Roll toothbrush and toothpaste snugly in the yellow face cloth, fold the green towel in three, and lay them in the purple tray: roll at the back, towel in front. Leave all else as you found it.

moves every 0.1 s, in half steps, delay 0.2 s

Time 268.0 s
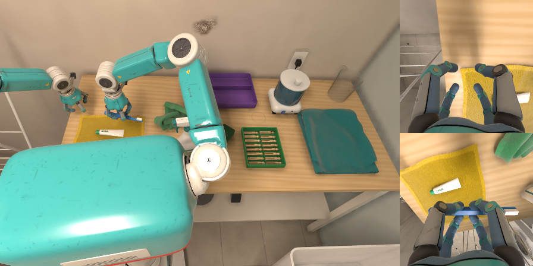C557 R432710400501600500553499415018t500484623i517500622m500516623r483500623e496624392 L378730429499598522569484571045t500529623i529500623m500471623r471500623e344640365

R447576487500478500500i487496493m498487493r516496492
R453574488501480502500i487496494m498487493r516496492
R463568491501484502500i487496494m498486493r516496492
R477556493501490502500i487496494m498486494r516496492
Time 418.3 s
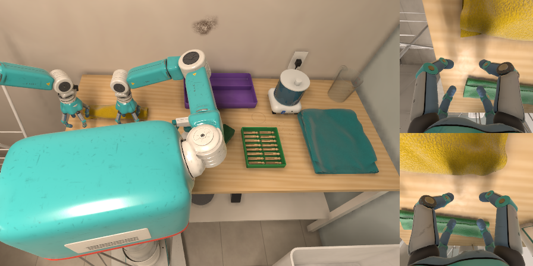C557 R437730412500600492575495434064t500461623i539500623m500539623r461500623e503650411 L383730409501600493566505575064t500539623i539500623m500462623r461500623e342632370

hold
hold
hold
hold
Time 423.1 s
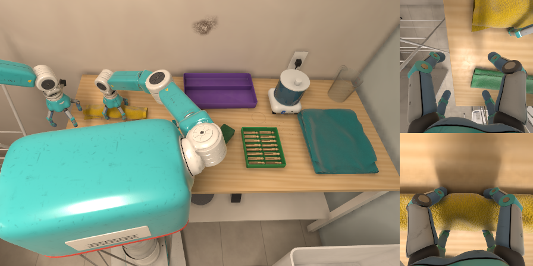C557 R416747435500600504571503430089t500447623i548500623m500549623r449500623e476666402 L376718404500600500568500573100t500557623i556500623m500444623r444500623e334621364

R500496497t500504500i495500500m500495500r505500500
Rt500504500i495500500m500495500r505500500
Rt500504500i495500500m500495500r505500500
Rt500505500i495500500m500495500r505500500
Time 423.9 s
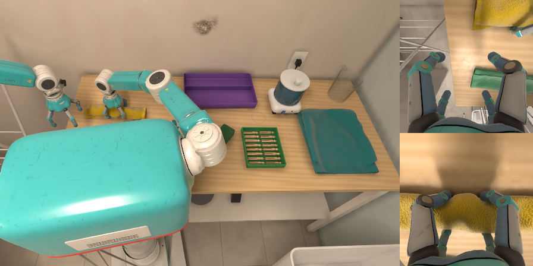C557 R416747435500600504571503430072t500456623i541500623m500542623r457500623e476666402 L376718404500600500568500573100t500557623i556500623m500444623r444500623e334621364

Rt500505500i495500500m500495500r505500500
Rt500505500i495500500m500495500r505500500
Rt500505500i494500500m500495500r505500500
Rt500506500m500495500r505500500
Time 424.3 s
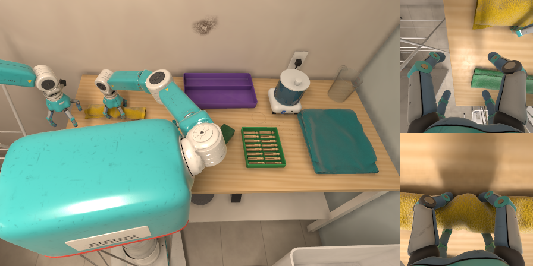C557 R416747435500600504571503430065t500460623i538500623m500539623r460500623e476666402 L376718404500600500568500573100t500557623i556500623m500444623r444500623e334621364

R502496499i494500500m500494500r501500500
Rt500506499i494500499m500494499
Rt500506499i493500499m500494499
Rt500506499m500494499
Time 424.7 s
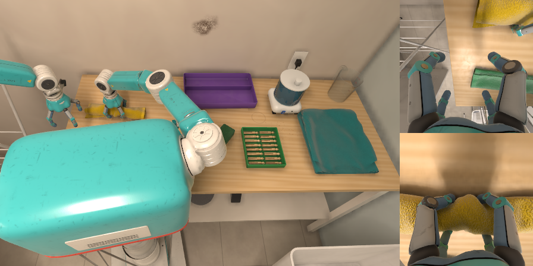C557 R416746435500600504571503430058t500465624i534500624m500536624r462500624e476666402 L376718404500600500568500573100t500557623i556500623m500444623r444500623e334621364

Rt500505500i494500500
Rt500505500i494500500m500495500
Rt500505500i494500500m500495500
Rt500506499i493500499m500494499
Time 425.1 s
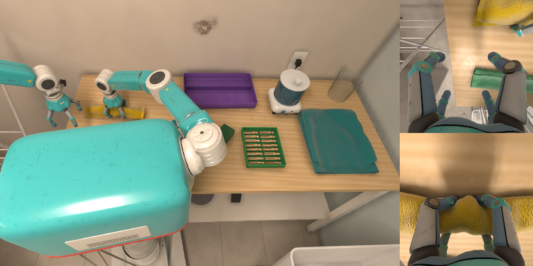C557 R416746435500600504571503430050t500470623i530500624m500533623r460500624e476666402 L376718404500600500568500573100t500557623i556500623m500444623r444500623e334621364

Rt500506499i492500499m500493499
Rt500506500i492500499
R500496497i492500499
Rt500506500i492500499m500493500
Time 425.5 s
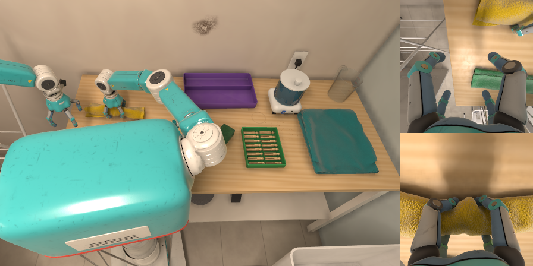C557 R416746435500600504571503430045t500473623i527500624m500532624r460500624e476666402 L376718404500600500568500573100t500557623i556500623m500444623r444500623e334621364

Rt500507499i492500498m500493499
Rt500508499i497500498m500498499
Rt500504499i496500499m500496499
Rt500508496i486500494m500486495r511500497
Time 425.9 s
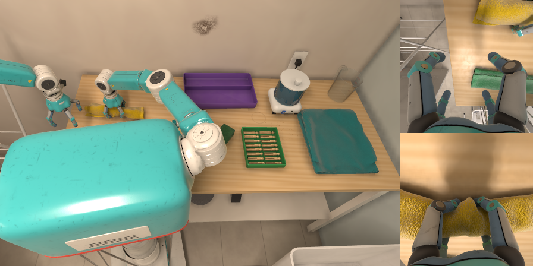C557 R416746435500600505571503430040t500477624i523500625m500531624r460500624e477666402 L376718404500600500568500573100t500557623i556500623m500444623r444500623e334621364

Rt500514493i477500490m500476491r521500494
Rt500517491i473500486m500472488r525500492
hold
Rt500514492r515500495
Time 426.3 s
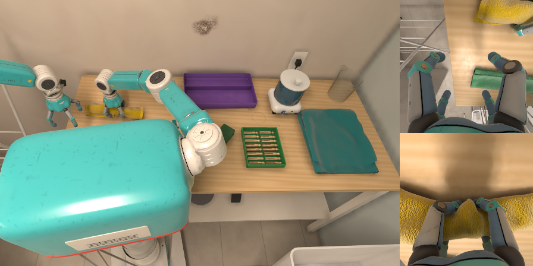C557 R416746435500600505571503430030t500483623i519500623m500526623r468500622e477666402 L376718404500600500568500573100t500557623i556500623m500444623r444500623e334621364

Rt500514493
Rr513500496
hold
Ri476500487m500478490
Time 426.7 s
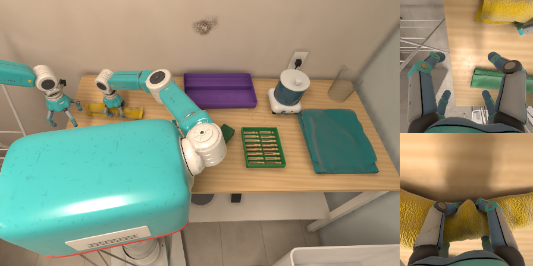C557 R416746435500600505571503430025t500485622i518500623m500523622r474500620e477666402 L376718404500600500568500573100t500557623i556500623m500444623r444500623e334621364

hold
hold
hold
hold
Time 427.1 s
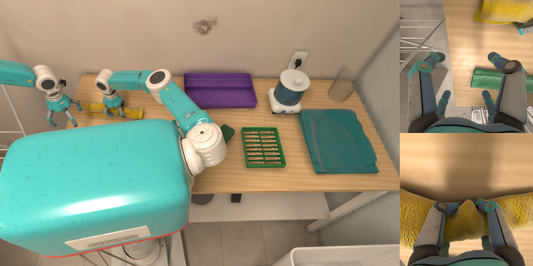C557 R416746435500600505571503430025t500485622i518500623m500523622r474500620e477666402 L376718404500600500568500573100t500557623i556500623m500444623r444500623e334621364

hold
hold
hold
hold
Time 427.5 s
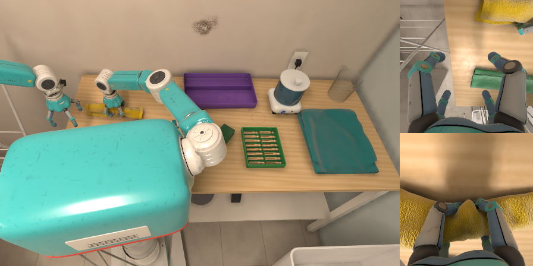C557 R416746435500600505571503430025t500485622i518500622m500523622r474500620e477666402 L376718404500600500568500573100t500557623i556500623m500444623r444500623e334621364

R500490497
R500482497
R503470498503500500500
R506458498506500501500
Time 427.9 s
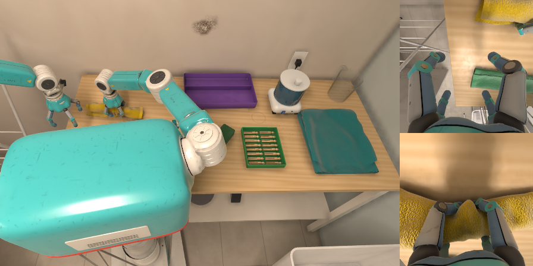C557 R416746435500600504571503430025t500485622i518500622m500523622r474500620e477666402 L376718404500600500568500573100t500557623i556500623m500444623r444500623e334621364

R510446500506500501500
R513440500507498500500
R518436501510496500500
R521438501510496500500
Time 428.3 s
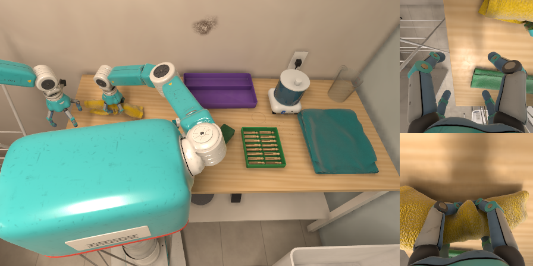C557 R417738435500600507571505430025t500485622i518500622m500523622r474500620e481659405 L376718404500600500568500573100t500557623i556500623m500444623r444500623e334621364

R517450502508498501500
R510466500506500501500
R504482499
R502492499
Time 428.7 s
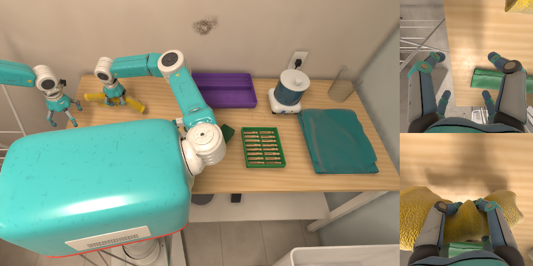C557 R421726436499599514573510432024t500485622i518500622m500523622r475500620e487650409 L377718404500600500568500573100t500557623i556500623m500444623r444500623e334621364

hold
hold
hold
hold
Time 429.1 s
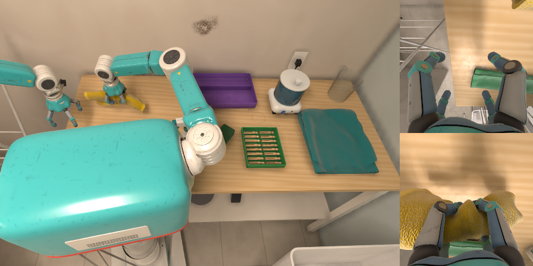C557 R422724436499599515573511432024t500485622i518500622m500523622r475500620e488648409 L376718404500600500568500573100t500557623i556500623m500444623r444500623e334621364

hold
hold
hold
hold
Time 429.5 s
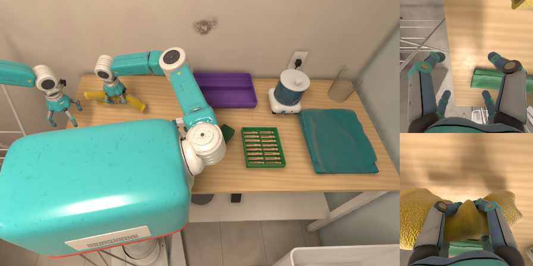C557 R422724436499599515573511432024t500485622i518500622m500523622r475500620e488648409 L376718404500600500568500573100t500557623i556500623m500444623r444500623e334621364

hold
hold
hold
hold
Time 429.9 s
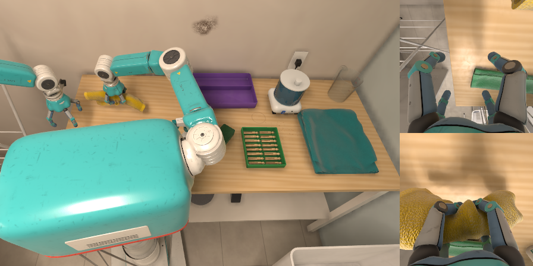C557 R422724436499599515573511432024t500485622i518500622m500523622r475500620e488648409 L376718404500600500568500573100t500557623i556500623m500444623r444500623e334621364

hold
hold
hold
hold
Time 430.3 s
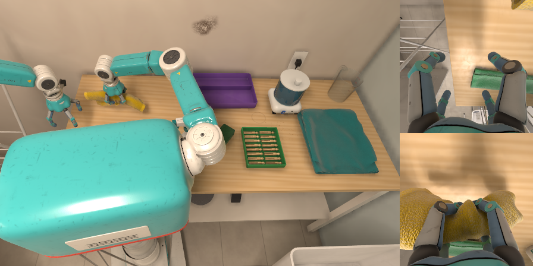C557 R422724436499599515573511432024t500485622i518500622m500523622r475500620e488648409 L376718404500600500568500573100t500557623i556500623m500444623r444500623e334621364

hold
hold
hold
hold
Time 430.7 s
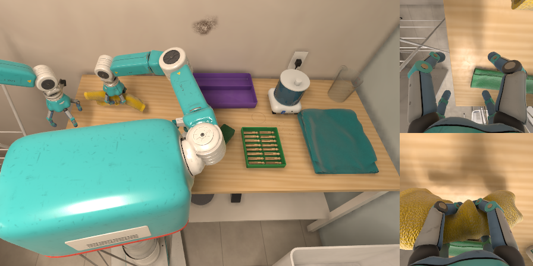C557 R422724436499599515573511432024t500485622i518500622m500523622r475500620e488648409 L376718404500600500568500573100t500557623i556500623m500444623r444500623e334621364

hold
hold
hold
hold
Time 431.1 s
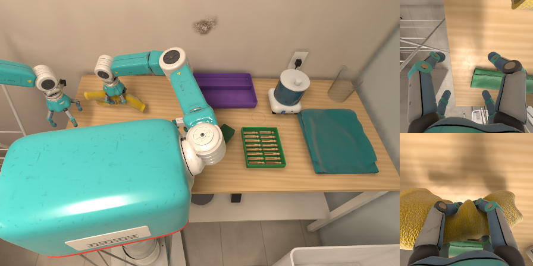C557 R422724436499599515573511432024t500485622i518500622m500523622r475500620e488648409 L376718404500600500568500573100t500557623i556500623m500444623r444500623e334621364

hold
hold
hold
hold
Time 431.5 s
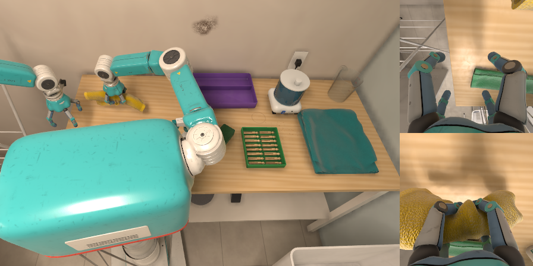C557 R422724436499599515573511432024t500485622i518500622m500523622r475500620e488648409 L376718404500600500568500573100t500557623i556500623m500444623r444500623e334621364

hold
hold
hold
R511492501503498500500
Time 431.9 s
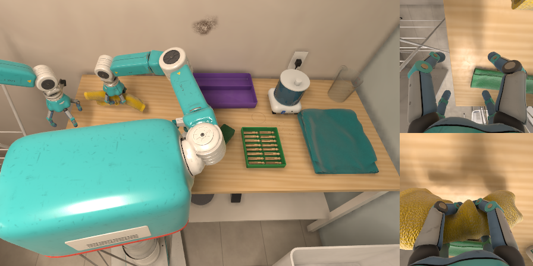C557 R422724436499599515573511432024t500485622i518500622m500523622r475500620e488648409 L376718404500600500568500573100t500557623i556500623m500444623r444500623e334621364

R526488505506498498500
R549484511508500497500
R569478518510500497500t500514492
R588472523514500495500
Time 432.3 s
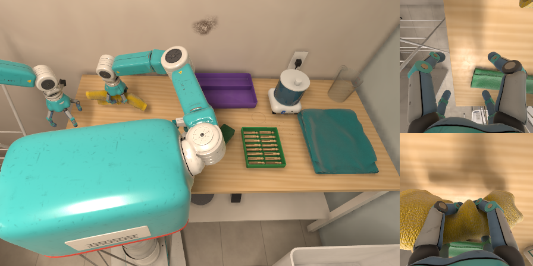C557 R424723437500599517573512433024t500485622i518500622m500523622r475500620e490647410 L376718404500600500568500573100t500557623i556500623m500444623r444500623e334621364

R598472526515500493500
R605474528515500493500
R602478531515500493500
R586484527512500496500
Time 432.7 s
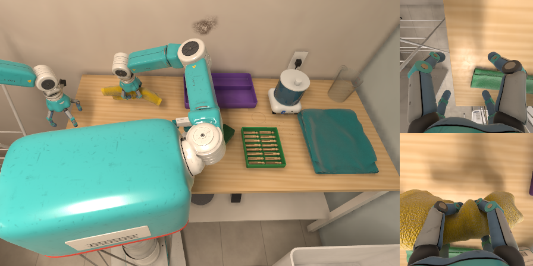C557 R442719442503596526574515434024t500485622i517500623m500523622r475500620e506640412 L376718404500600500568500573100t500557623i556500623m500444623r444500623e334621364

R566490520509500498500e552480493
R555492516508500497500t500514493
R553492517508500497500
R556494517506498498500
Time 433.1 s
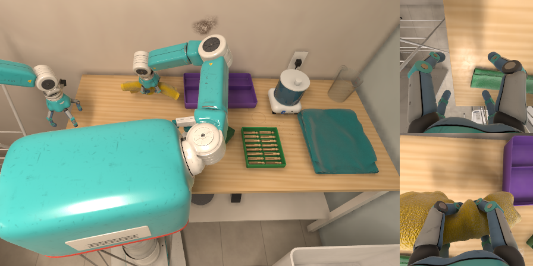C557 R461716448506594534574519436024t500485622i517500623m500522621r475500620e521635411 L377718404500600500568500573100t500557623i556500623m500444623r444500623e334621364

R556494517507498500500i476500487r512500495
R556494517509500498500
R556494517508500497500
R553494517506500498500r512500496
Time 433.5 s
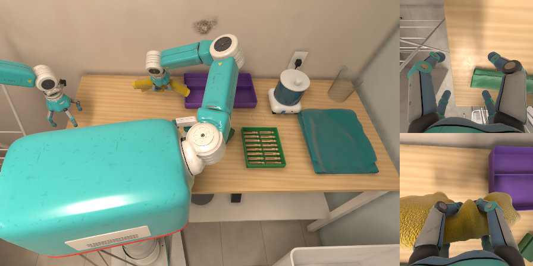C557 R471715452507592538575520437023t500485622i517500623m500522621r476500620e530633409 L376718404500600500568500573100t500557623i556500623m500444623r444500623e334621364

R556494520507500500500m500479491
R557494519507500500500
R556494517508500497500
R553496517508500497500e529492485
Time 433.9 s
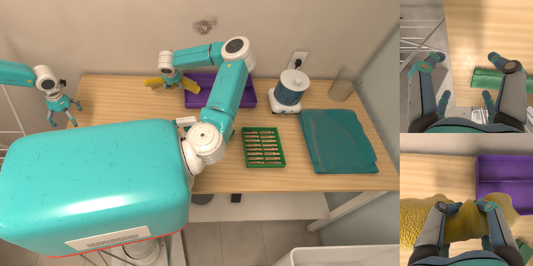C557 R485714457508590543575523438023t500485622i517500623m500522621r476500620e539633407 L376718404500600500568500573100t500557623i556500623m500444623r444500623e334621364

R553496517507500500500
R555494519507500500500
R557496519507500500500
R571498526509498498500
